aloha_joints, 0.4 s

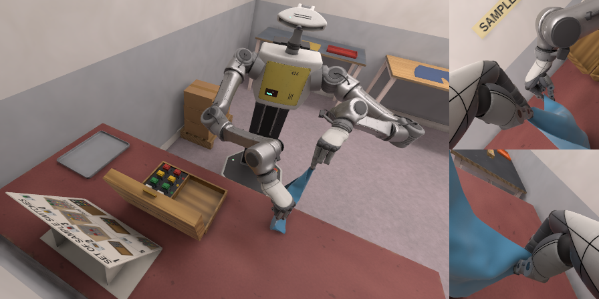R joints 65 20 -43 78 53 -61 8, 787 60 199, 14 15 -98, 64 74 20, 0, tips 17 40 135, 19 54 135, 7 48 68, -11 47 60. L joints 59 61 -47 133 38 -69 54, 637 140 330, 39 -8 -92, -81 46 -38, 0, tips 18 -50 133, 17 -59 137, 7 -49 68, -11 -47 60. Torso joints 717. Base. Camera 1169 -109 847, -69 -10 -71, -23 97 10
[1.028, 1.072, -0.827, 2.317, 0.669, -1.211, 0.944, 0.00, 0.018, -0.050, 0.133, 0.017, -0.059, 0.137, 0.007, -0.049, 0.068, -0.011, -0.047, 0.060, 1.133, 0.345, -0.750, 1.359, 0.931, -1.061, 0.132, 0.00, 0.017, 0.040, 0.135, 0.019, 0.054, 0.135, 0.007, 0.048, 0.068, -0.011, 0.047, 0.060, 0.717, 0.000, 0.000, 0.000]

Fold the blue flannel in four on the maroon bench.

[1.054, 0.948, -0.851, 2.389, 0.584, -1.696, 1.396, 0.00, 0.023, -0.087, 0.110, 0.028, -0.011, 0.106, 0.007, -0.048, 0.068, -0.011, -0.047, 0.060, 1.253, 0.310, -0.827, 1.341, 0.801, -1.078, 0.088, 0.01, 0.023, 0.086, 0.109, 0.028, 0.012, 0.107, 0.007, 0.048, 0.068, -0.011, 0.046, 0.061, 0.717, 0.000, 0.000, 0.000]
